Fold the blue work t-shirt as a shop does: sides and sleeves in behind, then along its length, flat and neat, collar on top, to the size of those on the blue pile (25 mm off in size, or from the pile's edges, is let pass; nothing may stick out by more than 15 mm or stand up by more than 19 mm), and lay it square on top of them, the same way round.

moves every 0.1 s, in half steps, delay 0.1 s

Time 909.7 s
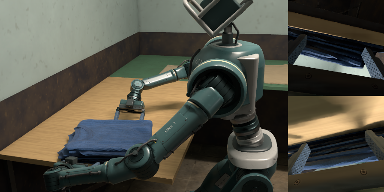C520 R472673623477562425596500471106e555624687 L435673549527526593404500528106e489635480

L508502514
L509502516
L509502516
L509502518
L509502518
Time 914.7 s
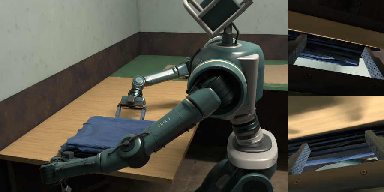C520 R473668629476564427595500469106e558619689 L430674558528527592404500529106e484634491

R503446497513512494500 L497500472
R504442493513516494500 L497498472499500502500
R506446490513518494500 L497498472497498503500
R507456488512522493500 L499498471496498501500
R507470486506526490500 L499498471494500502500
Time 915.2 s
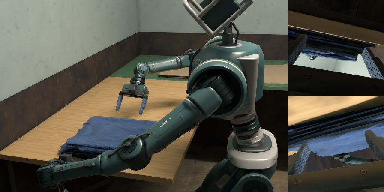C520 R474655627471572438591500457106e560612692 L429673551527529592404500528106e484633488

R504480484497530488500 L499498473492500502500
R504486484493532488500 L499496473490500503500
R502486485493534489500 L499496473490500503500
R502486485493536489500 L501494473490500503500
R502486485493536488500 L502492475490500503500
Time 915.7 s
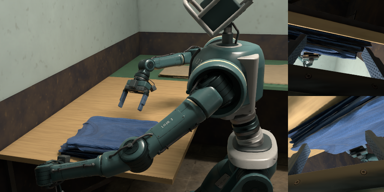C520 R475650623460575447571489431106e562609693 L429672543526537589404500528106e486631481

R502488485493536488500 L502492475490500503500e504482470
R501490487493536488500 L501492473490500503500
R501490487493536488500e489492499 L503488472490500503500
R501490487493534489500 L503488474490500503500
R501490487495534489500 L503488474490500503500
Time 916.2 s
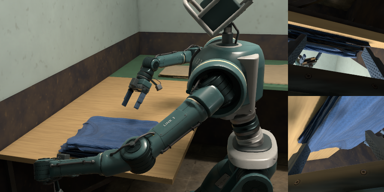C520 R476647619453577457543477413106e559607693 L430669536525546585404500528106e487626473

R501492487494536487500 L504488476490500503500
R500492485493536488500 L504486478490500503500
R502494485493536489500 L505486480492500502500
R503494487493536489500 L504488482492500502500
R501496487493536488500 L504490484494500502500
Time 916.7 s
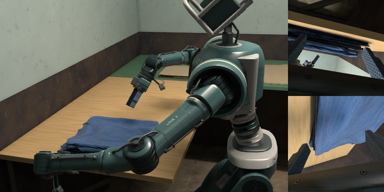C520 R476645616449580469510469405106e553609691 L431666531524553581404500528106e489623467

R501496487493536488500 L503492489496502501500
R502496485493536489500 L502496493498502501500
R504498484493536489500 L501498496498500501500
R504498484493534488500
R504498482494534487500e457498480 L500500500
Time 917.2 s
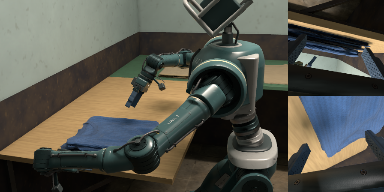C520 R477644612450584480475464410106e544611686 L431665529524556580404500528106e490622465

R504498482495536489500
R506500482493536489500
R507500481493536489500
R507500480493536488500
R508500477493534488500
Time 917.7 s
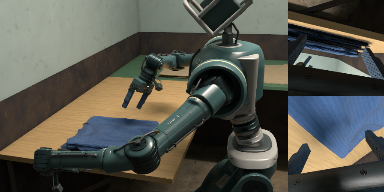C520 R479644606455589492443464426106e532612679 L431665529524556580404500528106e490622465

R510500477495532489500
R512502474497528490500
R510502468507506494500
R511502464517482495500
R513504457522470498500
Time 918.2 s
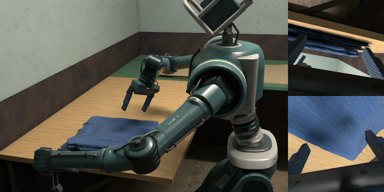C520 R482644599461592500433471432106e522612670 L431665529524556580404500528106e490622465

R518506450522468498500e455472456
R521508447522470498500e453450455
R523510448522470498500e454438450
R528512451520470499500e460448451
R534514456520470499500e465452445
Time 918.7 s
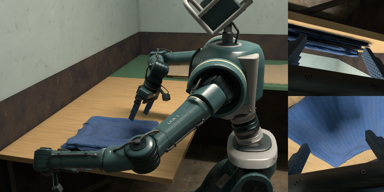C520 R487646586460591508453487413106e512603659 L431665529524555580404500528106e490622465

R542516464520472497500e471470448
R548520471516476498500e477476454
R554534477508486498500e483482459
R554548479e486506462
R547556483e491530465
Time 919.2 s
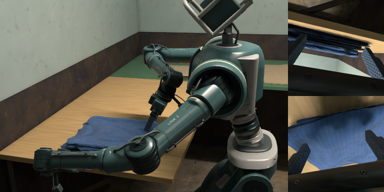C520 R501654577459591512471500404106e504596644 L431665529524555580404500528106e490622465

R536558488500500500500e494538471
R519556495e498534486
R506552498e502530493
R496546501e504526499
R494540502e503520503
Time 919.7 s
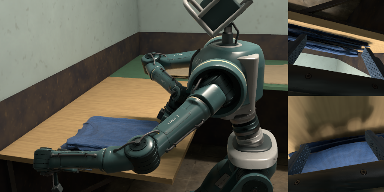C520 R506667576459590512471500404106e503603640 L431665529524555580404500528106e490622465

R494532502e502512501
R494524502e502510501
R496514501
hold
hold
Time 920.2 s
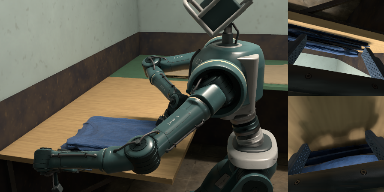C520 R504674576459590512471500404106e504607640 L431665529524555580404500528106e490622465

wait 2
R498500501
R494500502
R490500503
R488500503
R488498503
R490498503
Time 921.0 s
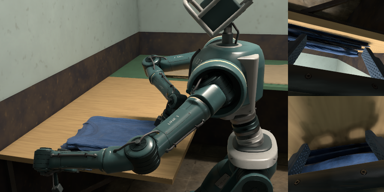C520 R502674577459590512471500404106e504606641 L431665529524555580404500528106e490622465

R490500503
R488500503
R486500504
R486500504499500498500
R488498503
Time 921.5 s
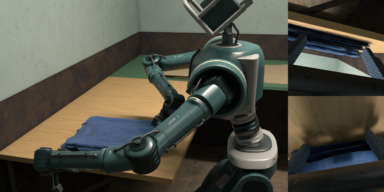C520 R499674577459591512471500404106e505606643 L431665529524555580404500528106e490622465

R488498503
R489500505
R489500505
R488500503
R488500503
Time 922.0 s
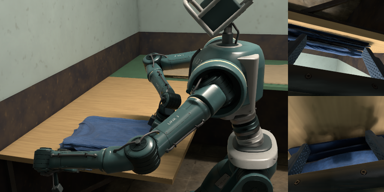C520 R497674578460591512471500404106e505605644 L431665529524555580404500528106e490622465

R488500503
R489500505
R488500503
R488500503
R488500503500500500500
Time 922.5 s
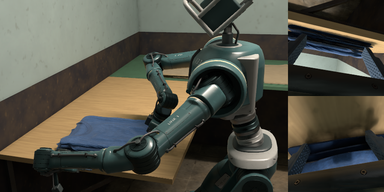C520 R494674579460591512471500404106e505604646 L431665529524555580404500528106e490622465

R488500503
R488500503
R488500503
R490502503e500494500
R492502502
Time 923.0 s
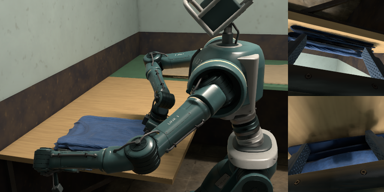C520 R491674580461591513471501404106e506604647 L431665529524555580404500528106e490622465

hold
hold
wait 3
R504494499499500502500
R512488497
R523484494
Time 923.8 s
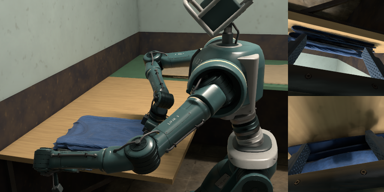C520 R491673580460591512470500404106e505603646 L431665529524555580404500528106e490622465

R529482492
R523472492
R511458495
R504446499e498468501
R497440503e500458506
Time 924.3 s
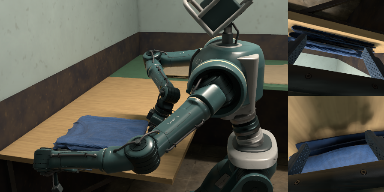C520 R496666579460591512471500404106e505600645 L431665529524555580404500528106e490622465

R482436509499500496500
R467438515498500494500
R459450523495506495500
R456464528489512497500
R459476534485520500500
